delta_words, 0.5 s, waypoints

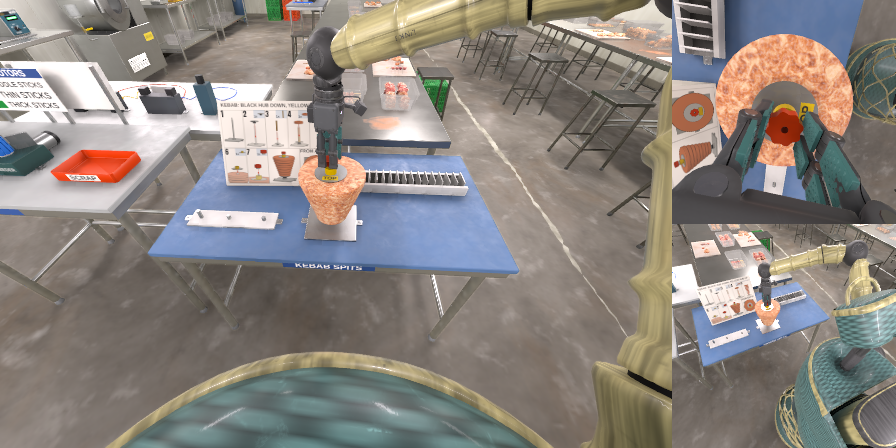R -16 365 587, 0 100 -1, -22 -1 -98, 36. Base. Head 6 47. Camera 1316, 0 73 68, 100 0 0

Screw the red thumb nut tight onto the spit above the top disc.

R right 1 down 1 away 2 cw 27 close 10
